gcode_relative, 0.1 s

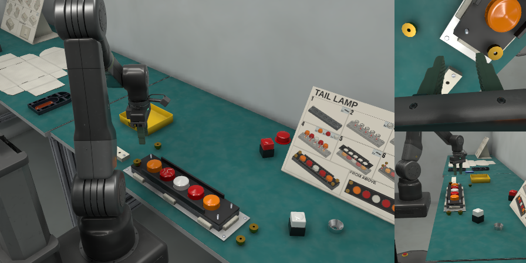R 368 199 117, 0 0 -100, -78 -63 -1, 40. Base. Camera -335 -735 902, 60 58 -55, 69 -73 -2

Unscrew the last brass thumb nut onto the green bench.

G91 G1 X-11.6 Y-5.5 Z-1.8 A0.0 B-0.1 C-12.0 S39.8
